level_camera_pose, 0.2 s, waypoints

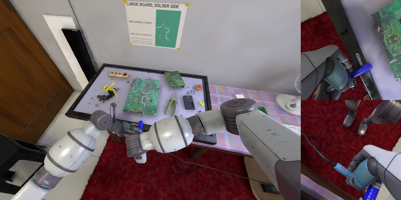R -40 792 240, 8 72 68, -9 69 -72, 13, tips 20 42 153, 31 75 154, 6 76 155. L -74 700 301, 92 39 -3, 39 -92 -3, 21, tips 21 -37 153, 29 -79 155, 5 -78 155. Base. Head 0 52. Camera 1315, 0 78 62, 100 0 0
R490698310508572568491569428013t500500500i500500500m500500500 L482675325592539497539408497021t500500500i500500500m500500500 B500500500 E500500

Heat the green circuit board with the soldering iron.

R491699312509576564489565425000t504529489i499481493m500488495 L482675325592538497538408497022t500501500i500499500m500500499
